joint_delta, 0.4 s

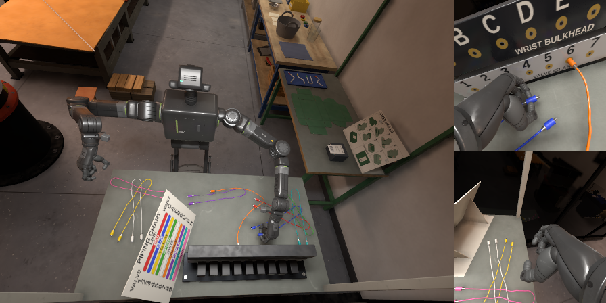R joints 142 93 -111 130 80 -84 73, 369 -365 1169, 17 31 -94, 87 -50 -1, 25, tips 16 19 106, 16 74 108, 6 44 74, -10 40 66, -21 39 60. L joints 60 64 -73 72 93 -36 14, 561 421 888, 3 -35 -93, -99 -12 1, 2, tips 17 -34 106, 19 -56 108, 7 -45 63, -10 -43 55, -22 -42 51. Torso joints 338. Base. Camera 819 49 2057, -56 14 -81, 3 99 15

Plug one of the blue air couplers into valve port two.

R500500500500500500500501t501500500i500500500m500500500r500500500l500500499 L548530471605256440902498t502487493i502515490m500500500r500500500l500500500 B500500500
